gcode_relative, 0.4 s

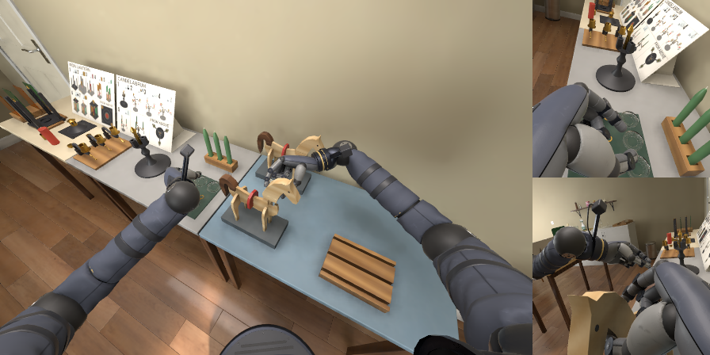R 485 -61 252, -57 62 -53, 52 78 35, 25, tips 15 18 124, 15 71 125, 6 45 62, -10 43 56, -22 42 51. L 605 196 212, 72 -29 -63, -36 -93 1, 13, tips 15 -27 124, 15 -66 125, 6 -44 74, -10 -41 66, -21 -39 59. Base. Camera 129 -7 690, 67 -6 -74, -8 -100 0

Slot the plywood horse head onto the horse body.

T1 G91 G1 X0.2 Y-0.1 Z-2.6 A0.0 B0.0 C0.0 S9.9
T2 G91 G1 X0.0 Y0.0 Z0.0 A0.0 B0.0 C0.0 S12.9
